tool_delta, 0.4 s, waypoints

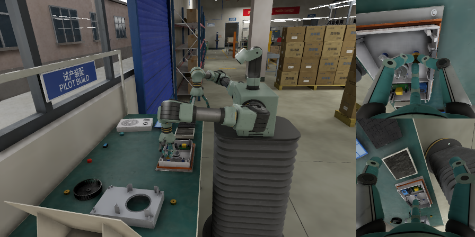R 116 501 1484, -1 100 0, 53 0 -85, 142, tips 0 -82 147, 71 41 146, -71 41 146. L -80 672 1140, 0 100 0, -95 1 -32, 11, tips 0 13 147, 11 -6 146, -12 -8 147. Base. Camera 1545, -1 36 93, 100 3 0

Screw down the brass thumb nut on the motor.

R499501500t500500500i500500500m500500500 L499500500501500385499t500500499i500499500m500501500 B500500500
